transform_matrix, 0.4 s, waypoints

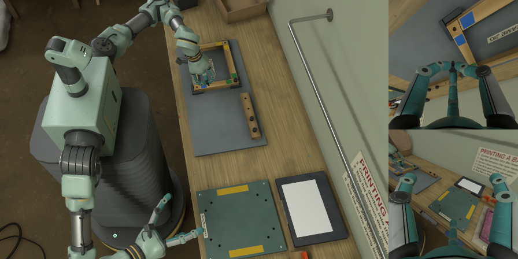R 357 -381 286, 73 64 -25, 53 -76 -38, 142, tips 0 -82 147, 71 41 147, -71 41 147. L 417 280 102, 26 -3 -97, -17 98 -7, 10, tips 0 12 146, 11 -7 146, -13 -8 146. Base. Camera 465 -700 1347, -6 51 -86, 100 2 -6
right matrix: 0.432 0.534 0.727 0.357 -0.142 -0.756 0.640 -0.381 0.891 -0.379 -0.251 0.286; gripper: 0.142; thumb: 0.000 -0.082 0.147; index: 0.071 0.041 0.147; middle: -0.071 0.041 0.147
left matrix: -0.951 -0.168 0.258 0.417 -0.182 0.983 -0.027 0.280 -0.249 -0.073 -0.966 0.102; gripper: 0.010; thumb: 0.000 0.012 0.146; index: 0.011 -0.007 0.146; middle: -0.013 -0.008 0.146
base: 0.000 0.000 0.000

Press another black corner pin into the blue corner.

right matrix: 0.432 0.534 0.727 0.357 -0.141 -0.756 0.639 -0.382 0.891 -0.379 -0.251 0.285
left matrix: -0.984 -0.179 0.004 0.373 -0.179 0.984 0.003 0.304 -0.004 0.002 -1.000 0.081; gripper: 0.017; thumb: 0.000 -0.009 0.133; index: -0.015 0.007 0.126; middle: 0.014 0.010 0.125
base: 0.000 0.000 -0.001
